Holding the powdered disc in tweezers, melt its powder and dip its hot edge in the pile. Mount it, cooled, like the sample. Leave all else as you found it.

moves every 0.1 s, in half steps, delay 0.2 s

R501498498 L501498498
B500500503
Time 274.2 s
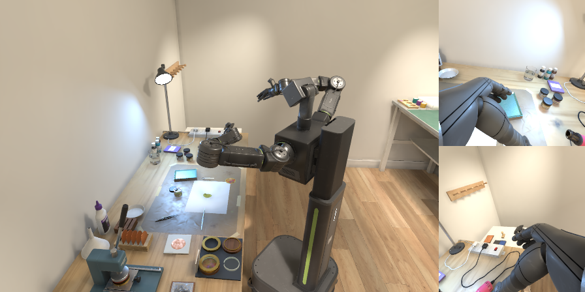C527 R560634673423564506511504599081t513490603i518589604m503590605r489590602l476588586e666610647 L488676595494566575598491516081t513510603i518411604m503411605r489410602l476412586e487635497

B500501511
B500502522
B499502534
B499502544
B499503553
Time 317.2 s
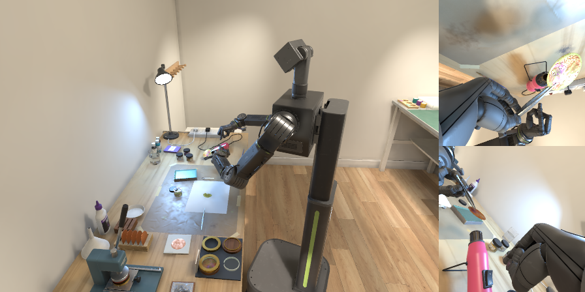C527 R499705676451585480421447469000t518537568i515539604m505537562r492534556l481532550e594662650 L499699632488469594456417467000t511467604i520454605m505455605r492464547l482464543e518676513

R500500497
hold
hold
hold
hold
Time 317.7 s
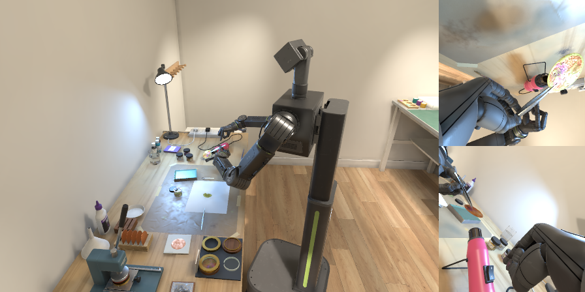C527 R498705676451585481421447470000t518537568i515539604m505537562r492534556l481532550e594662650 L499700632487469594456417466000t511467604i520454605m505455605r492464547l482464543e519677513

hold
R501496496 L501498496
R501496493 L501496496
L501496496
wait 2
R500504497 L497496498504500498500
R497512495 L494496498505500497500
R495520491 Lt502488496
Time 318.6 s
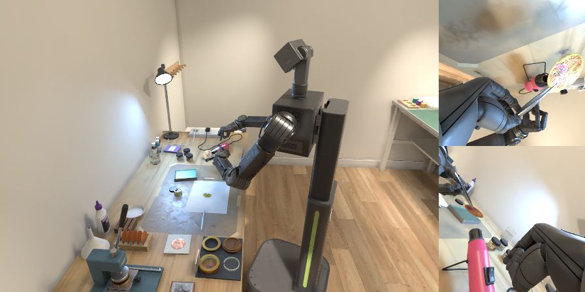C527 R498705675451585481421447470000t518537568i515539604m505537562r492534556l481532550e594662649 L498699632487468594456417466000t511467604i520454605m505455605r492464547l482464543e519677513

R493524489 L497498498
R495524491
R495520491
R496518492
R498516493
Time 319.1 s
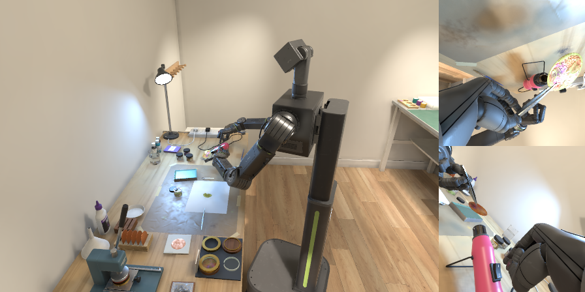C527 R497711674451585480421447470000t518537568i515539604m505537562r492534556l481532550e590664647 L498699632486467593455418464000t512467604i520454605m505455605r492464547l482464543e520677514

R499512492
R501508493
R499506494i499502501
R500504497
hold
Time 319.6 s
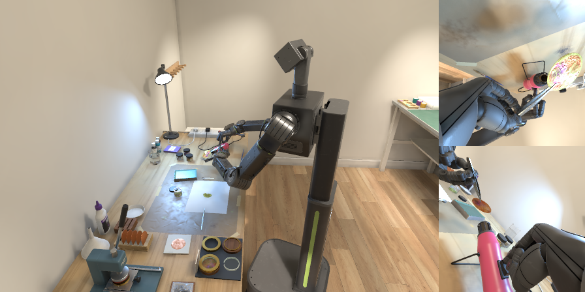C527 R496713673451585481421447470000t518537568i515539604m505537562r492534556l481532550e589664646 L498699632486467593455418464000t512467604i520454605m505455605r492464547l482464543e520677514

hold
R500492500
R503482502i499500500
R507476511e512488514
R512476517i500499500e506484515
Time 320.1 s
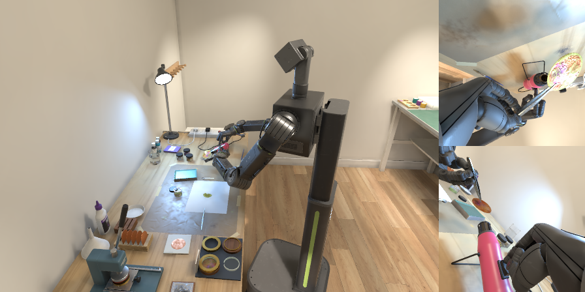C527 R496713673451585481421447470000t518537568i514541605m505537562r492534556l481532550e589664647 L498699632486467593455418464000t512467604i520454605m505455605r492464547l482464543e520677514

R512486517
R512498514
Li498507497m500506497
R503502502
hold
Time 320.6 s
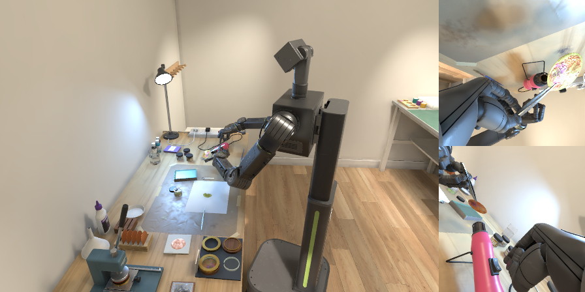C527 R498710677451585481421447470000t518537568i514540605m505537562r492534556l481532550e590662649 L498699632486467593455418464000t512467604i520454605m505455605r492464547l482464543e520677514

hold
hold
hold
hold
hold
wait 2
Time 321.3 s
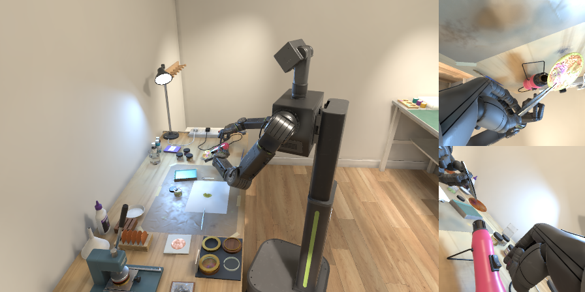C527 R498710677451585481421447470000t518537568i514540605m505537562r492534556l481532550e590662649 L498699632486467593455418464000t512467604i520454605m505455605r492464547l482464543e520677514

hold
hold
hold
hold
hold
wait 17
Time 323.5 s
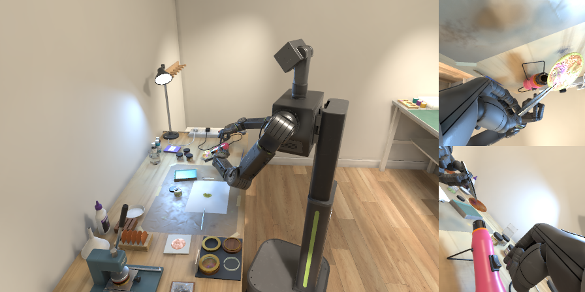C527 R498710677451585481421447470000t518537568i514540605m505537562r492534556l481532550e590662649 L498699632486467593455418464000t512467604i520454605m505455605r492464547l482464543e520677514

hold
hold
hold
hold
hold
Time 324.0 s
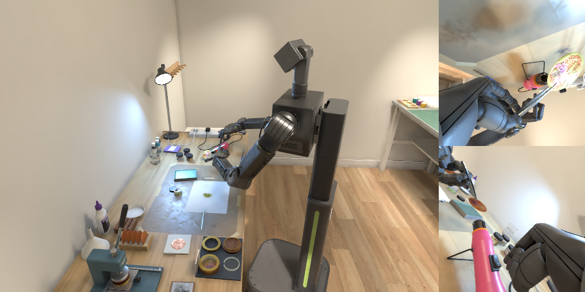C527 R498710677451585481421447470000t518537568i514540605m505537562r492534556l481532550e590662649 L498699632486467593455418464000t512467604i520454605m505455605r492464547l482464543e520677514

hold
hold
hold
hold
hold
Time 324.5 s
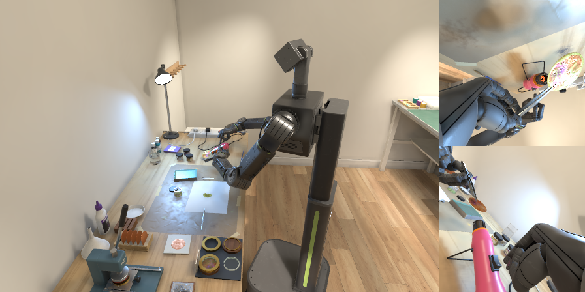C527 R498710677451585481421447470000t518537568i514540605m505537562r492534556l481532550e590662649 L498699632486467593455418464000t512467604i520454605m505455605r492464547l482464543e520677514

hold
hold
hold
hold
hold
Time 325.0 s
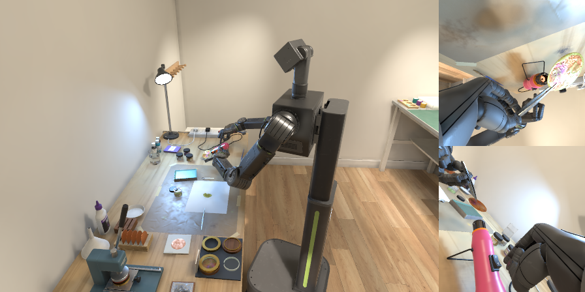C527 R498710677451585481421447470000t518537568i514540605m505537562r492534556l481532550e590662649 L498699632486467593455418464000t512467604i520454605m505455605r492464547l482464543e520677514

hold
hold
hold
hold
hold
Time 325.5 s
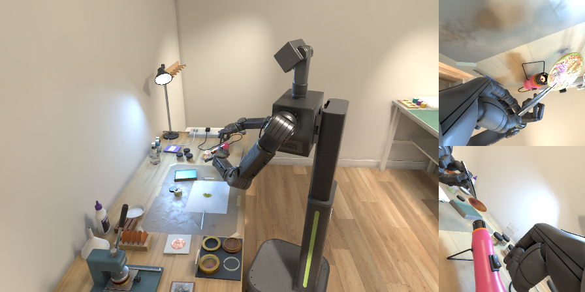C527 R498710677451585481421447470000t518537568i514540605m505537562r492534556l481532550e590662649 L498699632486467593455418464000t512467604i520454605m505455605r492464547l482464543e520677514

hold
hold
hold
hold
hold
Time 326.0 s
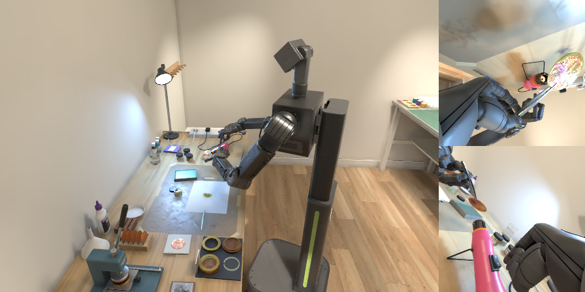C527 R498710677451585481421447470000t518537568i514540605m505537562r492534556l481532550e590662649 L498699632486467593455418464000t512467604i520454605m505455605r492464547l482464543e520677514

hold
hold
hold
hold
hold
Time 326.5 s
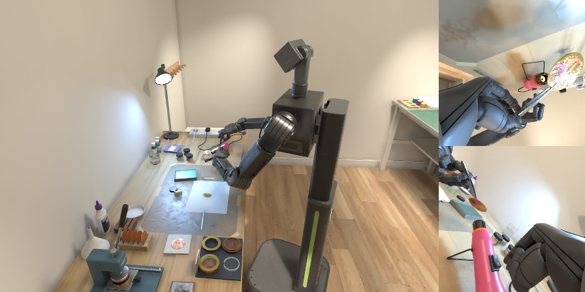C527 R498710677451585481421447470000t518537568i514540605m505537562r492534556l481532550e590662649 L498699632486467593455418464000t512467604i520454605m505455605r492464547l482464543e520677514

hold
hold
hold
hold
hold
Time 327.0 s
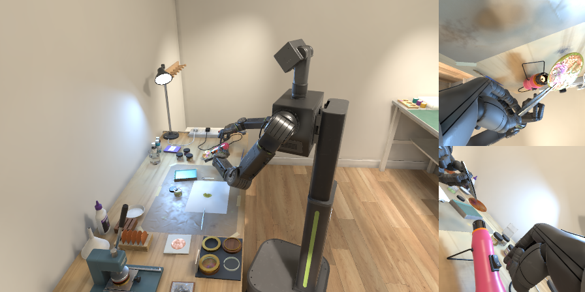C527 R498710677451585481421447470000t518537568i514540605m505537562r492534556l481532550e590662649 L498699632486467593455418464000t512467604i520454605m505455605r492464547l482464543e520677514

hold
hold
Lt502488496i499506498m500507496
hold
hold
